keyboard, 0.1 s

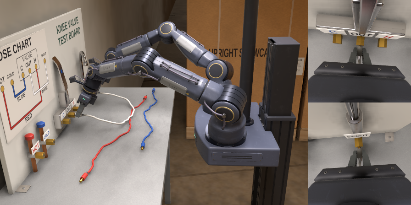R -337 623 1730, -46 89 4, 9 0 100, 15. L -369 623 1432, -47 88 4, 9 1 100, 15. Base. Camera 701, -1 38 93, 100 3 0

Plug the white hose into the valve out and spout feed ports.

R> a2 x15 L> a1 x15
